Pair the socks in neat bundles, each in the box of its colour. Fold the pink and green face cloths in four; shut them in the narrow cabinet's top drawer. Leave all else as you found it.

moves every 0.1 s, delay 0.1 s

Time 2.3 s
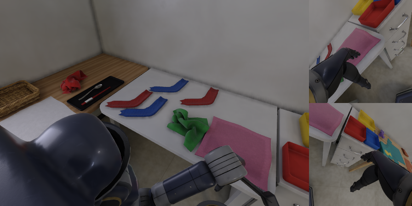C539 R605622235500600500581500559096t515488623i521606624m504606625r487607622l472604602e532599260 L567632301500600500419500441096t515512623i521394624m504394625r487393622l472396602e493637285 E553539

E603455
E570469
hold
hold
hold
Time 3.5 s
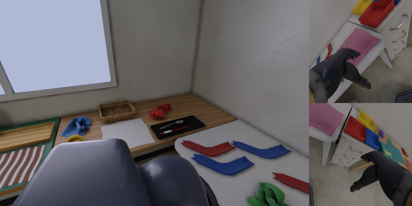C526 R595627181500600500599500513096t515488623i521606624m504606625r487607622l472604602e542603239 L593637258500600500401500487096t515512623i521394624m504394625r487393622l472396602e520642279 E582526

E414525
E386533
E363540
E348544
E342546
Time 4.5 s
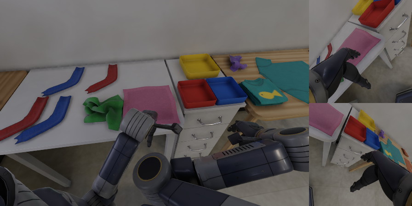C549 R565619315500600500509500600096t515488623i521606624m504606625r487607622l472604602e498595276 L491629330500600500491500400096t515512623i521394624m504394625r487393622l472396602e454634263 E505549

hold
hold
hold
hold
hold
hold
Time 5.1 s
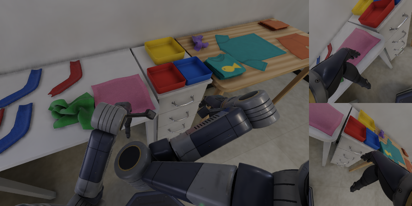C552 R549618326500600500491500600096t515488623i521606624m504606625r487607622l472604602e490594276 L473628327500600500509500400096t515512623i521394624m504394625r487393622l472396602e449633255 E494552

hold
R500498500 L500498500
R500492500e500493500 L500492500e500493501
R500484499e500484500 L500484499e500484500
R501479498e500479500 L501478499e500479500
R501479498e500479500 L500478499e500479500
R500482499e500481499 L500482499e499481498
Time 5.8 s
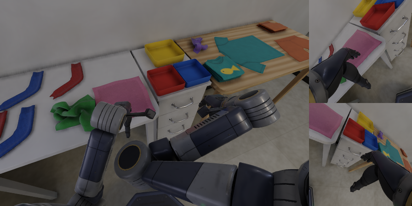C552 R549617326500600500491500600096t515488623i521606624m504606625r487607622l472604602e490594276 L473627328500600500509500400096t515512623i521394624m504394625r487393622l472396602e449632256 E494552

R500489500e500488499 L500490499e499488498
hold
hold
hold
hold
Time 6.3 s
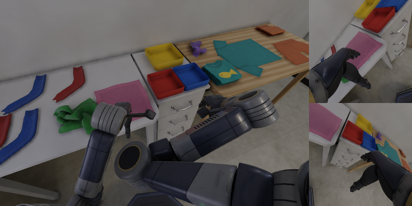C552 R549618326500600500491500600096t515488623i521606624m504606625r487607622l472604602e490594276 L473628328500600500509500400096t515512623i521394624m504394625r487393622l472396602e448633255 E494552

hold
B503504503
B507511508
B512520514
B516528519
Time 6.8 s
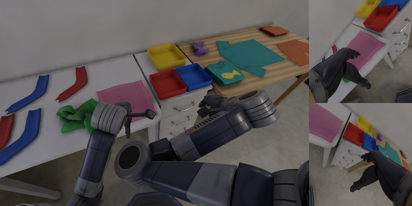C552 R549618326500600500491500600096t515488623i521606624m504606625r487607622l472604602e490594276 L472627328500600500509500400096t515512623i521394624m504394625r487393622l472396602e448633255 E494552

B520535524
B524541528
B527547532
L500499499 B529551535
B531554538
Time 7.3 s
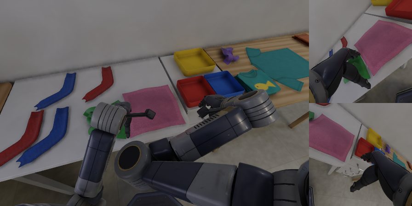C552 R549618326500600500491500600096t515488623i521606624m504606625r487607622l472604602e493594275 L473628328500600500509500400096t515512623i521394624m504394625r487393622l472396602e451633254 E494552

B532557539
B533559540
B533559540
B532557540
B531555538
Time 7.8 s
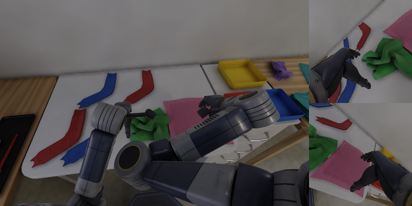C552 R549618326500600500491500600096t515488623i521606624m504606625r487607622l472604602e494594274 L473628327500600500509500400096t515512623i521394624m504394625r487393622l472396602e453633254 E494552

B530551535
B527547532
B524541529
B520535525
B517528520
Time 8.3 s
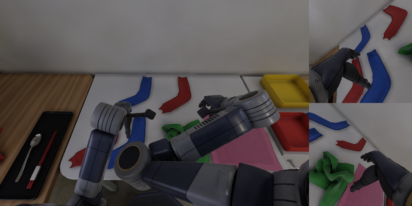C552 R550618326500600500491500600096t515488623i521606624m504606625r487607622l472604602e493594275 L473628327500600500509500400096t515512623i521394624m504394625r487393622l472396602e452632254 E494552

B512521514
B508513509
hold
hold
hold
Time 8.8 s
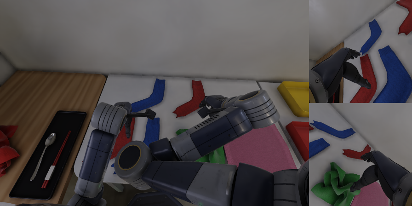C552 R550618326500600500491500600096t515488623i521606624m504606625r487607622l472604602e491594276 L474628327500600500509500400096t515512623i521394624m504394625r487393622l472396602e449633255 E494552

hold
hold
hold
hold
hold
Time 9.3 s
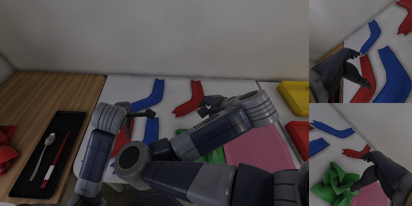C552 R549618326500600500491500600096t515488623i521606624m504606625r487607622l472604602e490594276 L473628328500600500509500400096t515512623i521394624m504394625r487393622l472396602e449633255 E494552

hold
R500499500
R501498503501500499500
R503495508503500499500
R504490513506501498500e505506503
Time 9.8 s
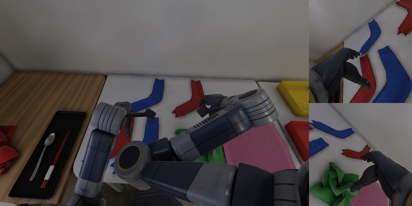C552 R550617327501600501491499600096t515488623i521606624m504606625r487607622l472604602e490594276 L473627328500600500509500400096t515512623i521394624m504394625r487393622l472396602e449633255 E494552

R505486519508501497500e507510503
R505483524510501496500e509511503
R505478529513500496500e511512505
R503473532515499496500e513513507
R500470534516499496500e515515507
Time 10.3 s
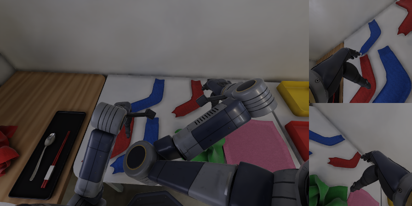C552 R552607342507598520491481598096t515488623i521606624m504606625r487607622l472604602e494599279 L473628328500600500509500400096t515512623i521394624m504394625r487393622l472396602e449633255 E494552

R496467536517498496500e517517506
R490465536517497497500e520518506
R484464535517495497500e522519505
R476466534517493498500e524520503
R468469531517491500500e525520502
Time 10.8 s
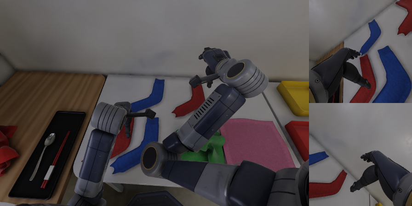C552 R547588363512586549483453587096t515488623i521606624m504606625r487607622l472604602e504608283 L473627328500600500509500400096t515512623i521394624m504394625r487393622l472396602e449633255 E494552

R460475527515489502500e527520501
R453482522511487503500e528519501
R449490518507486505500e528516501
R447497514503486507500e526513502
R446504510499487508500e524509505
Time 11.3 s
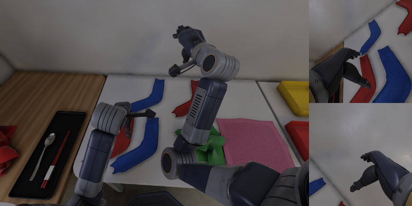C552 R522578377494575566468436570096t515488623i521606624m504606625r487607622l472604602e518617284 L473628327500600500509500400096t515512623i521394624m504394625r487393622l472396602e449633255 E494552

R449509507494489508500e521506508
R455512505491491508500e521501513
R462514504488494506500e520497516
R470518505485497504500e520493519
R477521505484500502500e520491519
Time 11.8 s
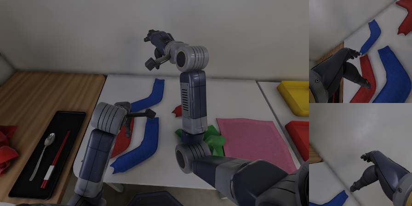C552 R496585381474582550465443574096t515488623i521606624m504606625r487607622l472604602e530619290 L473627327500600500509500400096t515512623i521394624m504394625r487393622l472396602e449633255 E494552

R485525505484503500500e521491518
R492528506485505499500e522491517
R499530507485507498500e522491516
R506532506486509496500e522490514
R512532506487511495500e522491512
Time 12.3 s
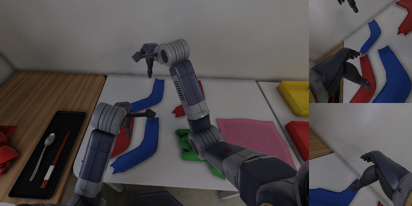C552 R491601384478594526472469591096t515488623i521606624m504606625r487607622l472604602e542614299 L473627327500600500509500400096t515512623i521394624m504394625r487393622l472396602e449633255 E494552

R517532506488512496500e521491510
R521531506489512495500e520491509
R523528505491512495500e518491508
R524526504492512495500e517492506
R524522504494511495500e515493505
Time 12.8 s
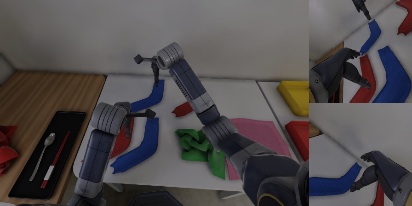C552 R502619387491599508492491599096t515488623i521606624m504606625r487607622l472604602e553609304 L473627327500600500509500400096t515512623i521394624m504394625r487393622l472396602e448633255 E494552

R523519503495510496500e512494504
R520516501496509496500e510495503
R516512501497507497500e508495503
R512508501498505498500e505496502
R507504500499503499500e503498501
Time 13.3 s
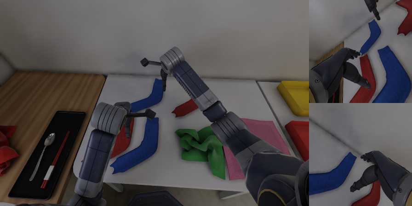C552 R514629388499600500510500600096t515488623i521606624m504606625r487607622l472604602e561606306 L473627327500600500509500400096t515512623i521394624m504394625r487393622l472396602e448633255 E494552

hold
hold
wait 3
R499499498
hold
R500499498
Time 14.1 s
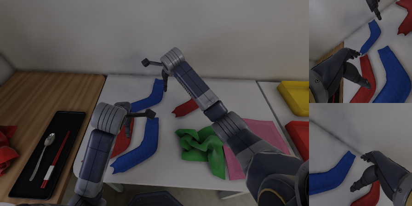C552 R515629388500600500511500599096t515488623i521606624m504606625r487607622l472604602e561606306 L473627327500600500509500400096t515512623i521394624m504394625r487393622l472396602e448633255 E494552

hold
hold
R499500500t500502501i500498501m500497500r500498500l500498501 L500501502500503500500t500498501i500502501m500502500r500503500l500502501
R498501502t500510501i500490501m500489500r500489500l500492504 L500502506500506500500t500490501i500510501m500511500r500511500l500508504
R497503504t500511501i500489501m500488500r500488500l500492504 L499504510500510500500t500489501i500511501m500512500r500512500l500508504
R497504505t500513500i500488500m500488500r500489500 L499505512500513500500t500487500i500512500m500512500r500512500
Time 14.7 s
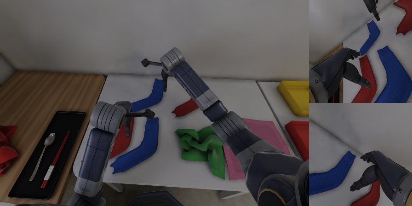C552 R514629389500600500511500599095t515492624i521601625m504602625r488603622l472601604e561606307 L473628329500600500505500400095t515508624i521399625m504398625r488398622l472399604e448632255 E494552

R497504506t500512500i500489500m500488500r500488500l501494503 L500505513500514500500t500488500i500511500m500512500r500512500l501506503
R497505506500501500500t500513500i500488500m500488500r500488500l501487503 L500505513501514500500t500487500i500512500m500512500r500512500l501513503
R496505506t500513500i500488500m500488500r500488500l500489502 L499505513501514499500t500487500i500512500m500512500r500512500l500511502
R496504505t500505500i500496500m500495500r500495500l500493501 L499505513500514499500t500495500i500504500m500505500r500505500l500507501
R497504505t500503500i500495500m500495500r500495500l500495500 L500505513500514500500t500497500i500505500m500505500r500505500l500505500
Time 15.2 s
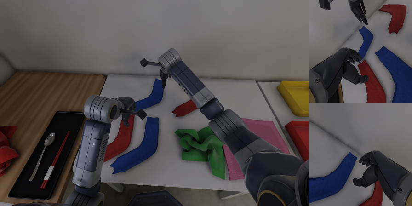C552 R512632392500600500511500599055t515512624i521582626m504582625r488583622l473585609e558604308 L473631336500600500478500402055t515488624i521418626m504418625r488418622l473415609e447632258 E494552

R496505506t500498500i500499500m500499500 L500505513501514500500t500502500i500501500m500501500
R496505506500501500500t500506499i500495499m500498499 L500506513501514500500t500494499i500505499m500502499
R497504505t500502500i500499500m500498500l500499500 L500506513500514500500t500498500i500501500m500502500l500501500
R497504505t500506500i500496500 L500505513500514500500t500494500i500504500
R497504506t501512498i500493499m500495499 L499505513500514500500t501488498i500507499m500505499
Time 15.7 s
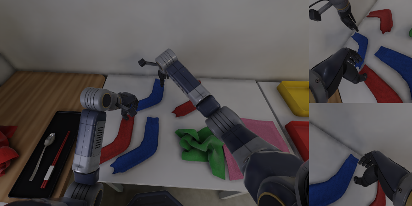C552 R511635396500600500512501599045t515517624i521576625m504578625r488578622l473580609e556603309 L473635344500600500453500412045t515483624i521424625m504422625r488423622l473420609e446630263 E494552

R497504506t500499500i500501500m499500500 L499505513500514500500t500501500i500499500m500501500
R497505505m500501500 L500505513501514500500m500499500
R496504505501501500500 L500505513501514500500t499507501
R496504505 L500505513500514500500
R497504506 L500505513500514500500
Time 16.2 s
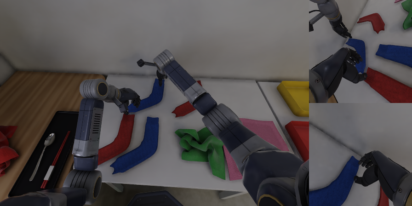C552 R509638399500600500513500599044t515517624i521577625m504576625r488578622l473580609e553601311 L473638352500600500430500428044t515482624i521423625m504424625r488423622l473420609e444627271 E494552

R497505506 L500505513500514499500
R497505505 L500505513500513499500
R497504505500501500500 L499505513501513500500
R497503505 L500504511501512500500
R497503504 L500503509500510500500
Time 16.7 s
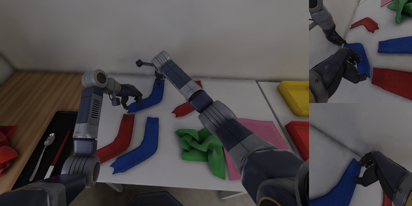C552 R507641403500600500514500599045t515517624i521577625m504577625r488578622l473580609e549599312 L473641360500600500414500449045t515483624i521423625m504423625r488423622l473420609e443622280 E494552

R498502502 L500502506500508500500
R499501501 L500501504500505500500
L500501502500503500500
L500500500501501500500
hold
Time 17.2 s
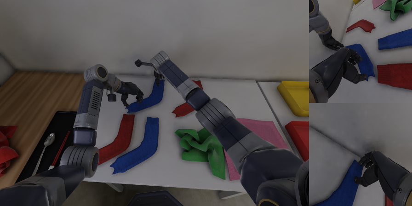C552 R506643405500600500514500599045t515517624i521577625m504577625r488578622l473580609e547597313 L473643363500600499408500461045t515483624i521423625m504423625r488423622l473420609e442618285 E494552

hold
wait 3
R501499499 L501499498
hold
hold
hold
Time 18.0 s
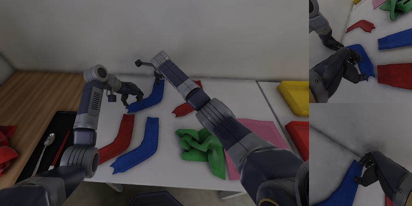C552 R506643405500600500514500599045t515517624i521577625m504577625r488578622l473580609e547597313 L473642363500600500408500461045t515483624i521423625m504423625r488423622l473420609e442618285 E494552

R500501498 L501502499
R500504498 L502504500
R500507498 L503507500
R500508497 L503508500
R500508497 L503508500
R500507497 L503507500
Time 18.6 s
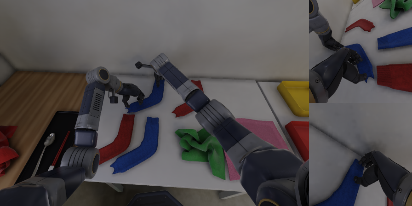C552 R506646404500600500514500599045t515517624i521577625m504577625r488578622l473580609e547598312 L474645364500600500408500461045t515483624i521423625m504423625r488423622l473420609e442619284 E494552

R500505498 L503505500
R500503498 L502503500
hold
L500500499
hold
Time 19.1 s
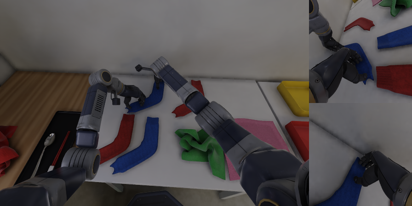C552 R506648404500600500514500599045t515517624i521577625m504577625r488578622l473580609e547599311 L475648364500600500408500461045t515483624i521423625m504423625r488423622l473420609e443619284 E494552

hold
R500501499 L500501499
R500503499 L500503499
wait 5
R500500498t500504500i500497500m500497500r500496500l500497500 L501501500t500496500i500503500m500503500r500503500l500503500
R500501497t500505500i500495500m500496500r500495500l500496500 L502501500t500495500i500505500m500504500r500505500l500504500
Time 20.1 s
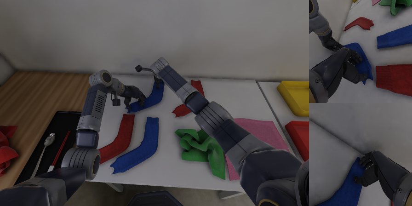C552 R506649404500600500514500599045t515517624i521577625m504576625r488578622l473580609e547600312 L475649364500600500408500461045t515483624i521423625m504423625r488423622l473420609e443619284 E494552

R500501496t500505500m500496500r500495500l500496500 L502501500t500495500i500505500m500504500r500505500l500504500
R501501496t500504500i500495500m500496500r500495500l500495500 L502501500t500496500i500505500m500504500r500505500l500505500
R501501497t500504500i500495500m500496500r500495500l500495500 L502501500t500496500i500505500m500504500r500505500l500505500
R500501497i500495500m500496500r500495500l500495500 L503501500t500496500i500505500m500504500r500505500l500505500
R500501496t500504500i500495500m500496500r500495500l500495500 L503501500t500496500i500505500m500504500r500505500l500505500
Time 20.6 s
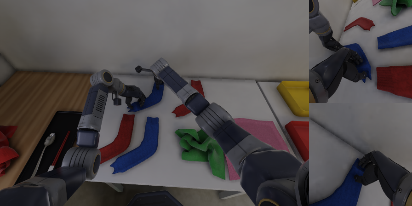C552 R506649403500600500514500599033t515522624i521570625m504570625r488570622l472573609e547601311 L476649365500600500408500461033t515477624i521429625m504429625r488430622l472427609e443619285 E494552

R500501496t500504500i500495500m500496500r500495500l500495500 L503501500t500496500i500505500m500504500r500505500l500505500
R500501496t500504500i500495500m500496500r500495500l500495500 L503501500t500496500i500505500m500504500r500505500l500505500
R500501496t500504500i500495500m500496500r500495500l500495500 L502502500t500496500i500505500m500504501r500505500l500505500
R500501496t500504500i500495500m500496500r500495500l500495500 L502502500t500496500i500505500m500504501r500505500l500505500
R500501496t500504500i500495500m500496500r500494500l500495500 L502501500t500496500i500506500m500504500r500505500l500505500
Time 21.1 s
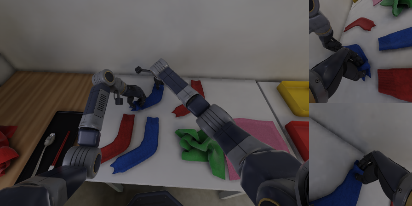C552 R506649401500600500514500599019t515528624i521562625m504564625r488561622l472564609e548602310 L478649366500600501408501461019t515471624i521437626m504437625r488439622l472436609e444618285 E494552

R500501496t499504500i500495500m500496500r500494500l500494500 L503502500t500495500i500506500m500505500r500505500l500506500
R500501496t499504500i500495500m500496500r500494500l500494500 L503502500t500495500i500506500m500505500r500505500l500506500
R500501495t500504500i500494500m500496500r500494500l500494500 L502502499t500495500i500506500m500505500r500505500l500506500
R500501495t500505500i500494500m500496500r500494500l501494500 L502502499t500495500i500506500m500505500r500506500l501506500
Rt500504500i500494499m500496500r500494500l501494500 Lt500495500i500507499m500505500r500506500l501506500
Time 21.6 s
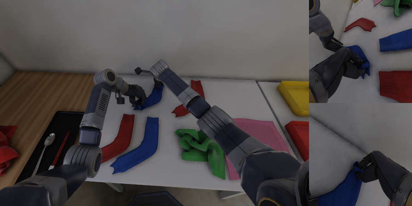C552 R505649400500600500514500599008t515534624i521555626m504558625r488553622l472556609e549603309 L479649366500600501408501461005t515465625i521445626m504444625r488446622l472444609e444618286 E494552

Rt500505500i500493498m500496500l500495500 Lt500494500i500507498m500505500r500506500l500505500
Rt500505500m500496501 L500502499t500493499m500505500
Rt500506500i500495499m500496501 Lt500497499i500503499m500505500
Rt500502500i500498500m500495500 Lt500489497i499506498m500502499
Rt500505498m500498499 Lt502475491i498513495m500505497
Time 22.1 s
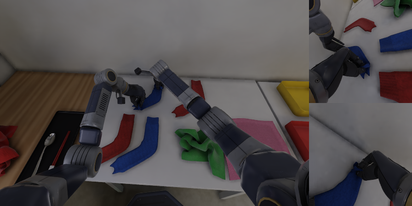C552 R505649399500600500514500599000t515537625i522551626m504552626r488547622l472549610e549603309 L480649367500600501408500461000t515463626i522448626m504450626r487453622l472451610e444618286 E494552

Rt501519493i499490496m500495497 Lt504463483i498520491m501508495
Rt503532487i498484493m500492496 L500502499t505461480i498522490m501509495
Rt505540480i497480490m501490495 Lt505461480i498523489m501510494
hold
Ri499479490
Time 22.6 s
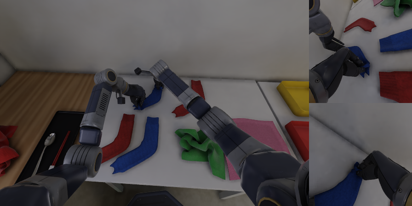C552 R505649399500600500514500599000t514538625i520551626m503550625r488547622l472549609e549603309 L480649367500600501408500461000t515461625i521448626m505449626r488453622l472451609e444618286 E494552

hold
hold
R500495499 L500495498
R500487498 L500487497
R500478495e505495504 L500478494
R500472489 L500473489
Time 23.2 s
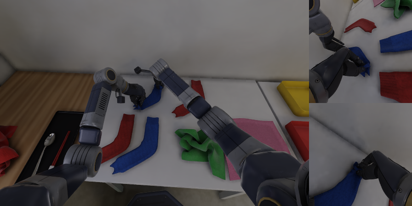C552 R505647399500600500514500599000t515540625i522551626m505551626r488547622l472549609e549603309 L480647366500600500408500461000t516461625i523448626m507449626r488453622l472451609e444617286 E494552

R498472481 L499473482
R497476475 L498476476
R497483473 L498483473
R497490473 L498491472499500500500
R497496473 L498497472499499500500
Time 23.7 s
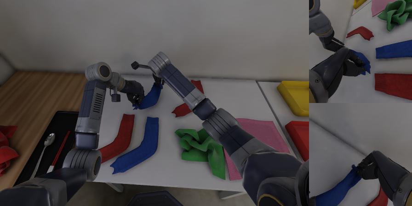C552 R504634389500600500514500599000t515540625i522551626m505551626r488547622l472549609e554605308 L479634356500600501408500461000t516461625i523448626m507449626r488453622l472451609e444620283 E494552

R497499472500499500500 L498499472
R497500472500498500500 L498500472
R497500472e505508491 L498500471500499500500
R496500472499499499500e505507492 L498500471
R496500472499499499500 L497500471499499500500
